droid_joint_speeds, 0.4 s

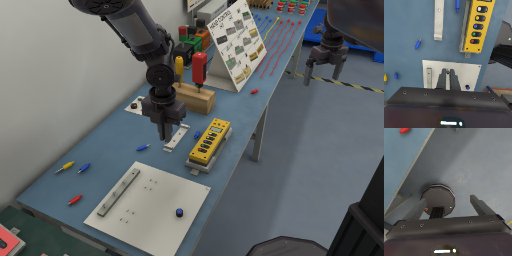R joints -9 1 -5 102 -5 -93 10, 403 -186 935, 0 0 -100, 0 -100 0, 110. L joints 48 79 -94 102 -47 -17 63, 311 403 916, 0 1 -100, -70 -71 0, 8. Torso joints 943. Base. Camera -353 550 1493, 74 -25 -63, -33 -94 -1

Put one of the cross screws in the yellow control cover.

[0.00, 0.00, 0.00, 0.00, 0.00, 0.00, 0.00, 0.00, -0.02, -0.43, -0.17, -0.01, 0.08, -0.30, 0.32, 1.00, 0.000, 0.000, 0.000, 0.000]
